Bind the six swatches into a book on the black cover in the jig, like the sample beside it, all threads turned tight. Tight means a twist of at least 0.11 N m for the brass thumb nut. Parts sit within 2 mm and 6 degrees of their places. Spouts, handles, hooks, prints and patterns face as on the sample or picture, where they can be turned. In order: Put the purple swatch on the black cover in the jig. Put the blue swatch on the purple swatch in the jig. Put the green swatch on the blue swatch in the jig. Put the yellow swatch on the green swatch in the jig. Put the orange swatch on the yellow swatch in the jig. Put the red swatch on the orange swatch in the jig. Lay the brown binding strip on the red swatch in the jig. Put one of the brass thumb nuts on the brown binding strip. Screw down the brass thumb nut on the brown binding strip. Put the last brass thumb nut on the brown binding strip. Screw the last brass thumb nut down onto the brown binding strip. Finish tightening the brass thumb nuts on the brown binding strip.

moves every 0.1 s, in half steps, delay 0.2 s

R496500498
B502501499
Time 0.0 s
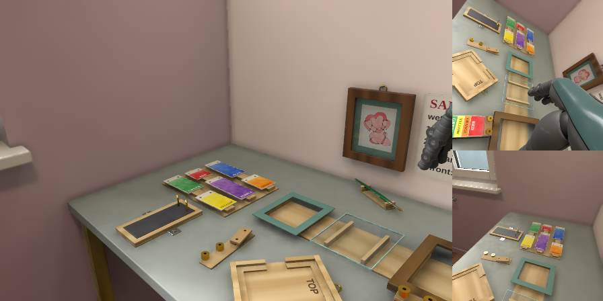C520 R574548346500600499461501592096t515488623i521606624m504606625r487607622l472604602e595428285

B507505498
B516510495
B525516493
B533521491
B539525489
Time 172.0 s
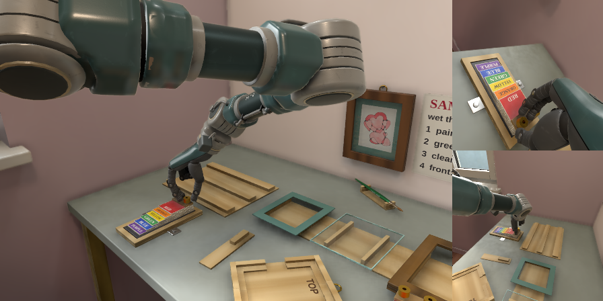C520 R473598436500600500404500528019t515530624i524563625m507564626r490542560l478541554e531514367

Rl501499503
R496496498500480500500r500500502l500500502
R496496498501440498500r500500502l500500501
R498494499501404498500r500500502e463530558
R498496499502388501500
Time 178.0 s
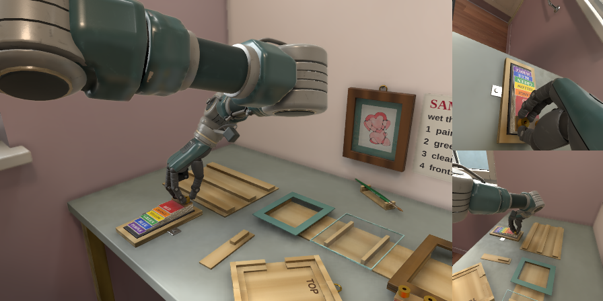C520 R474598436500600499403500475009t515535624i523557624m506561626r490541559l478540554e524521379

R499498497502552501500t501504499i500500501m500495498
hold
Rt499502499
hold
Rt499502500m500496499
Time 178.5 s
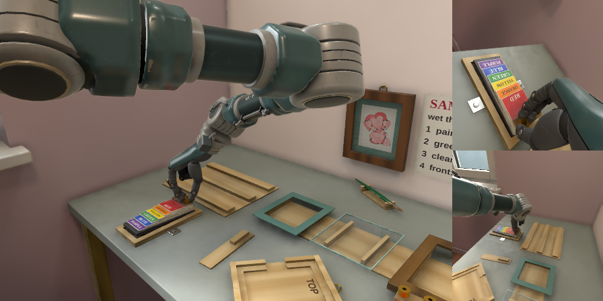C520 R473598436500600500404500527009t517535624i523557625m506560626r490541559l478540554e531515367

Rt500501500m500499500
Rt501500500m500501500
R499498497t500499500i500502500m500501500
Rt500498500m500502500
Rt500497500i500503500m500502500
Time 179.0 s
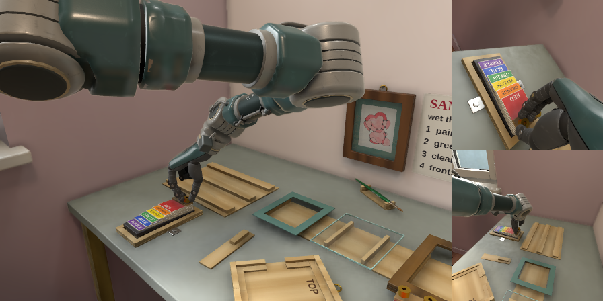C520 R473598436500600500404500527010t517534624i523557625m506562626r490541559l478540554e531515367

Rt500497500i500504500m500503499
hold
Ri499503500
Ri500501500
Ri500499500
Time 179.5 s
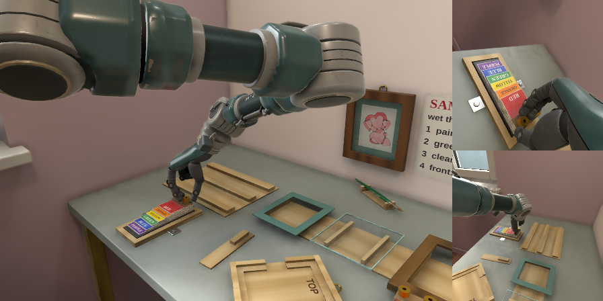C520 R473598436500600500404500527018t517531624i523563625m506565626r490541559l478540554e531515367

Rt499499500i500501500r500500502l500500502
R497498496500494500500i500501500
R497496496500460500500m500499500
R498496499501420498500t499499500r500500502l500500502
R497496501502394501500i501500500
R497496501502386501500r500500502l500500502
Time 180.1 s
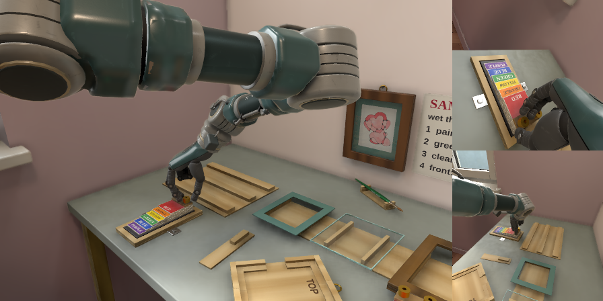C520 R473598436500600500400500510020t516530624i523564625m506565625r490541561l478540556e531516368

R496496498500386500500r499500502e438524577
R497496496501386498500
R499498497501386498500r500500502l501500501
R499500497502386496500r500499501
R498500499502386496500r500499501
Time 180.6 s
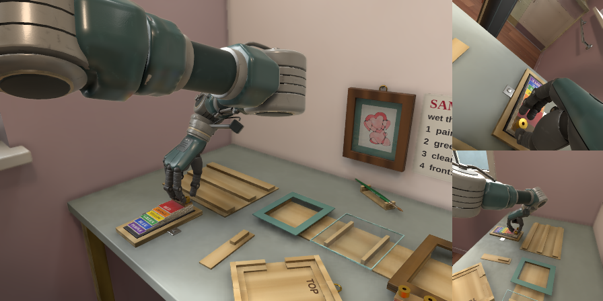C520 R473597436499600500436500423020t515529624i524564625m506565625r490541564l478540558e518523386

R497498501501386498500r500499501l500499501
R496498498501386498500e466488533
R496500498502386496500e478470527
R496500498504386497500
R496500498501386498500
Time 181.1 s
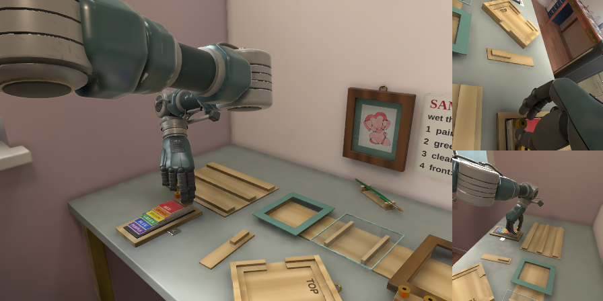C520 R473597437499600500530500404020t515529624i524564625m506565625r490540566l478539560e506523397

R499500497501388498500
R499498497501388498500
R497498496500388500500
R497498496500388500500
R496500498502388501500e542472469
